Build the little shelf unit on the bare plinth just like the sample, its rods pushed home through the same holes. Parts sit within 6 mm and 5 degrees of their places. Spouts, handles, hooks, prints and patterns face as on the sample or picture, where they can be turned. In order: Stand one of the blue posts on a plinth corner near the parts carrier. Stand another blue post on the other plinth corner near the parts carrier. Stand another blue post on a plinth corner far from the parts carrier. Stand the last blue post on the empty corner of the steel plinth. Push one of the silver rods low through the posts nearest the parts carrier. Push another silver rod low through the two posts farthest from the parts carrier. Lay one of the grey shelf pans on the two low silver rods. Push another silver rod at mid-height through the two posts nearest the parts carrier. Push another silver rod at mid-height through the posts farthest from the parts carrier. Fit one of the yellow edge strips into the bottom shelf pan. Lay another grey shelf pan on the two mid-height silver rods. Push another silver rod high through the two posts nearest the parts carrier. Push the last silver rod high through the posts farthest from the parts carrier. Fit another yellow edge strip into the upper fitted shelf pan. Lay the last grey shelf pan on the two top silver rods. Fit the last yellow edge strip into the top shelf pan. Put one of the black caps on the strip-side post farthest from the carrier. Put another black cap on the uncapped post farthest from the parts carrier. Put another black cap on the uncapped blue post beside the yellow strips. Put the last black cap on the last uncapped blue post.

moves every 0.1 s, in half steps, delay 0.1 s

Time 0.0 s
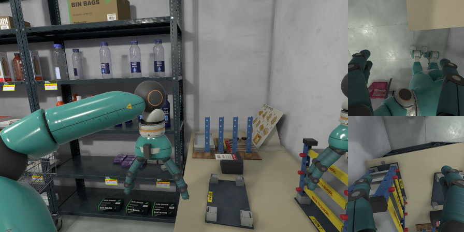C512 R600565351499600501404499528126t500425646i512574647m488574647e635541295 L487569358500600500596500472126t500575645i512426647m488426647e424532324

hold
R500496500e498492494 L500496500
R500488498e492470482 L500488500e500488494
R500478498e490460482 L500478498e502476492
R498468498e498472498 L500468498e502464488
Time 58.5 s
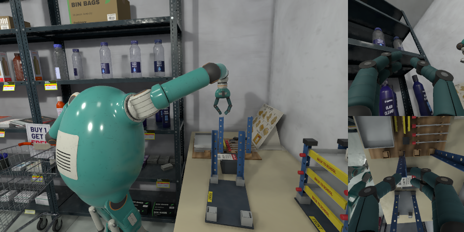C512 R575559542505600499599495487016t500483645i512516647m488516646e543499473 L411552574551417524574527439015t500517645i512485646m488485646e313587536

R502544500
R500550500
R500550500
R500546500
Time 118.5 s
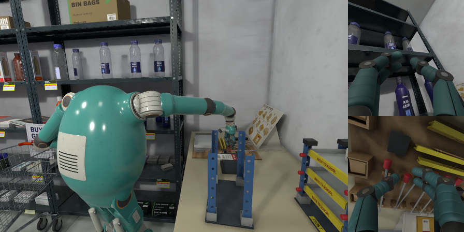C512 R593618562507599510477492597024t500479646i512519647m488521648e543540500 L399552572547417531582527450015t500517645i512485646m488485646e307586520

R498480500m500498499
R500490498
Rm500499500
hold
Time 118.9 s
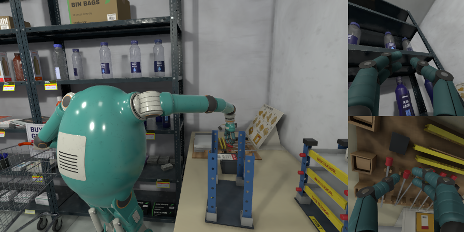C512 R593615562507599510477492597022t500480645i512519647m488519647e544538498 L399552572547417531582527450015t500517645i512485646m488485646e307586520

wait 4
R500502500
hold
hold
R500502502
R508512504500504500500
R514522508500506498500
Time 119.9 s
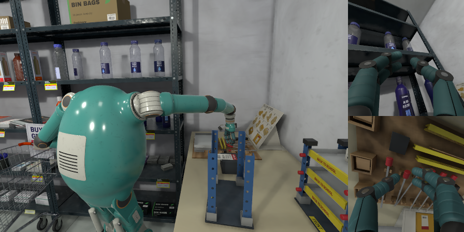C512 R593615562507599510478492597022t500480645i512519647m488519647e543540500 L399552572547417531582527450015t500517645i512485646m488485646e307586520

R512526508500506498500e451544557
R506518504e461532543
Re482514516
R502502498
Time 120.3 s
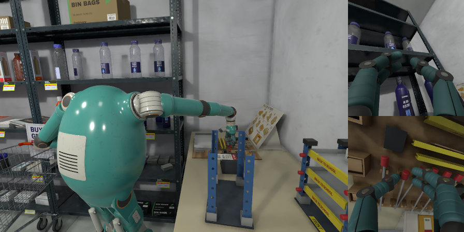C512 R595620563508599510481492598022t500480645i512519647m488519647e536546508 L399552572547417531582527450015t500517645i512485646m488485646e307587520

hold
hold
hold
R498500498e521486475 B501500500
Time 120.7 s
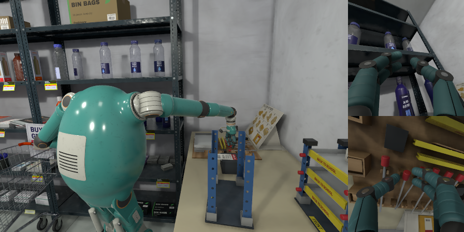C512 R595620563508599510481492598022t500480645i512519647m488519647e536546508 L399552572547417531582527450015t500517645i512485646m488485646e307586520

R498500492e535474459 B503501500
R498500484e535474455 B506501500
R494502484e531478459 B508502500
R494500484 B510502500
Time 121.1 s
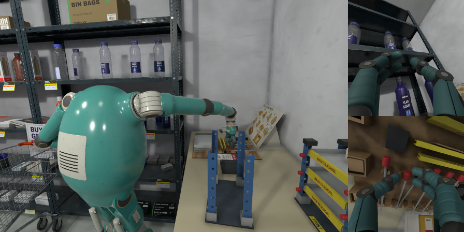C512 R595620562508599510481492598022t500480645i512519647m488519647e544541502 L399552574547417531582527450015t500517645i512485646m488485646e307586522

R493500480 B511502500
R493498480 B511502500
R493500478 B511502500
R493500480 B509502500
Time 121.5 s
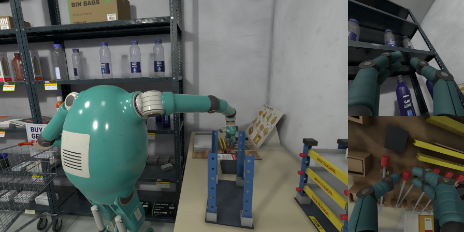C512 R595620563508599510481492598022t500480645i512519647m488519647e550537499 L401552579547417531582527450015t500517645i512485646m488485646e309586527

R496500484 B508502500
R496500488 B506502500
R498500494
hold
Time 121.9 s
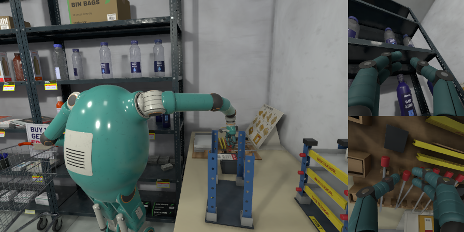C512 R595620563508599510481492598022t500480645i512519647m488519647e552535498 L401552582547417531582527450015t500517645i512485646m488485646e309586530

hold
hold
hold
R502504502
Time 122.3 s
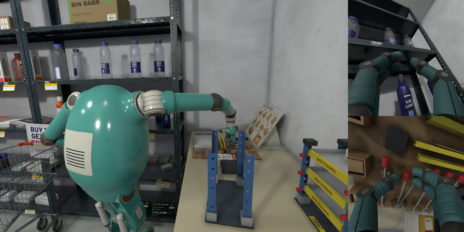C512 R595620563508599510481492598022t500480645i512519647m488519647e552535498 L401552581547417531582527450015t500517645i512485646m488485646e309586529

R504506502
R504510502
R502512502
R502514502
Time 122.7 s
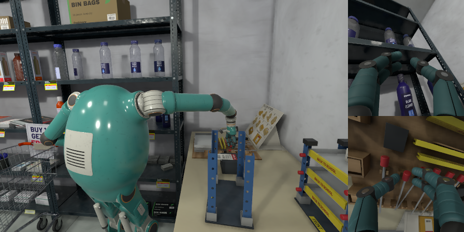C512 R596622563508599510481492598022t500480645i512519647m488519647e551537499 L401552582547417531582527450015t500517645i512485646m488485646e309586529

R502512502
Rt500500501
R502512500498500500500
Rm500502501
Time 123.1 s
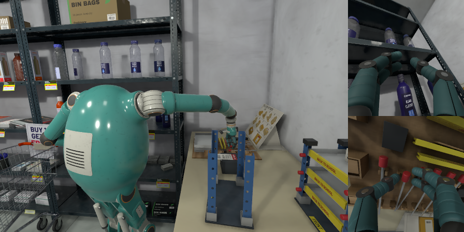C512 R596622563508599510481492598021t500480645i512519647m488518646e551538500 L401552581547417531582527450015t500517645i512485646m488485646e309586529

hold
R500512502
R498516502
R498520502m500503501
R498520502
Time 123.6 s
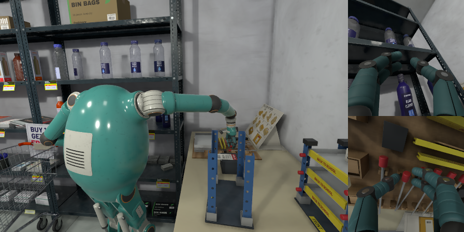C512 R596622563509599509481492598021t500480645i512519647m488518646e551538500 L401552581547417531582527450015t500517645i512485646m488485646e309586529

Rt500499501
Rm500504502
hold
R496520502
R494520502
R490520502m500505502
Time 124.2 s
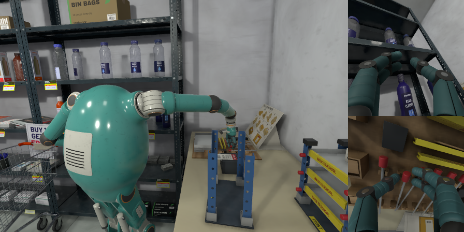C512 R596622563509599509482492598021t500480645i512519647m488518646e551538500 L401552581547417531582527450015t500517645i512485646m488485646e309586529

hold
Rm500506503
hold
Rt500503500m500508504
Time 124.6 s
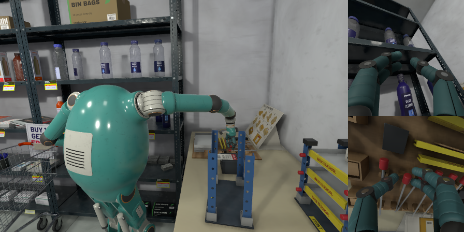C512 R595623563509599510482492598023t500477647i512519646m488516645e551538499 L401552581547417531582527450015t500517645i512485646m488485646e309586529

Rm500509504
Rt500504499i500496500m500502503
Rt500503499m500499502
Ri500495500m500498501
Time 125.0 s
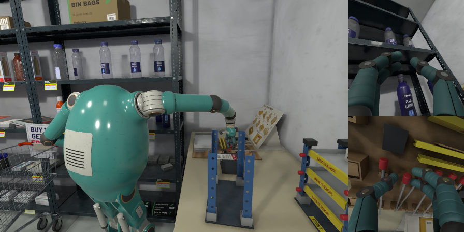C512 R595623563509599510481492598022t500477647i512517646m488514645e551538499 L401552581547417531582527450015t500517645i512485646m488485646e309586529

Ri500495500m500498501
Ri500495500m500499502
Rt500508498i500498499m500501501
Rt500518493i500491496m500494497
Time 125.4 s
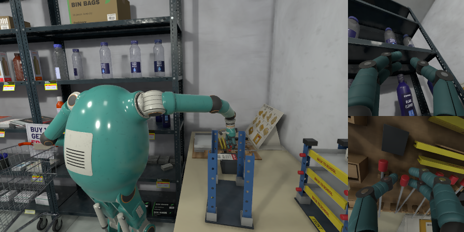C512 R595624563509599509481492598016t500477646i512512646m488509646e551538500 L401552581547417531582527450015t500517645i512485646m488485646e309586529

Rt500528487i500485492m500487493
Rt500528486i500484492m500485492
Rt500526487i500488494m500484492
Rt500524489i500494498m500482491
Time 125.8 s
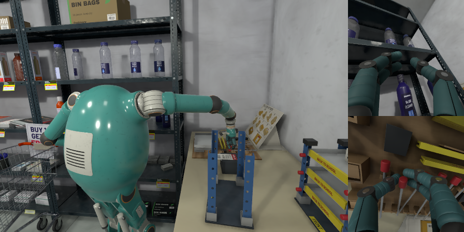C512 R595625562509599509481493598003t500484644i512498639m488509645e551539499 L401552581547417531582527450015t500517645i512485646m488485646e309586530

Rt500522490i500498500m500481491
hold
R496500510502500500500t500517493m500485493
Rt500506498m500495498
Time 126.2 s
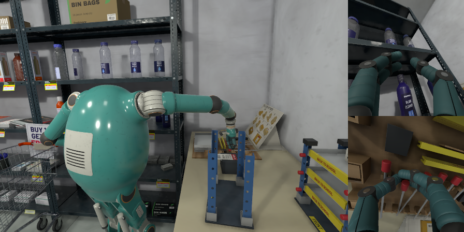C512 R595625562509599509481493598001t500484644i512495639m488509645e551539499 L401552581547417531582527450015t500517645i512485646m488485646e309586530

Rt500499500i500501500m500501500
Rt500499499i500502500m500502500
Rt500498499i500504500m500504500
Rt500500499
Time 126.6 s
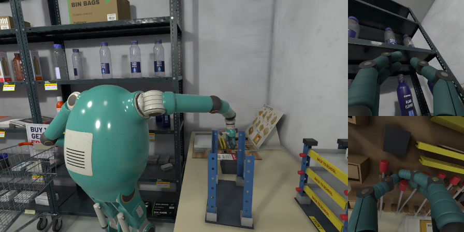C512 R595624563509599509481493598006t500480645i512496639m488509645e551539500 L401552582547417531582527450015t500517645i512485646m488485646e309586529

hold
Rm500505501
Rt500502499m500506502
hold
Rm500507502
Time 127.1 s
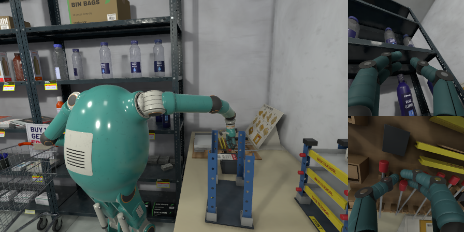C512 R595624563509599509481492598008t500479644i512499639m488510644e551539500 L401552581547417531582527450015t500517645i512485646m488485646e309586529

hold
Rt500502499m500508503
Rm500508503
R496500504m500509503
R496488504500498502500m500509503
R496474506502498504500t500502500m500510504
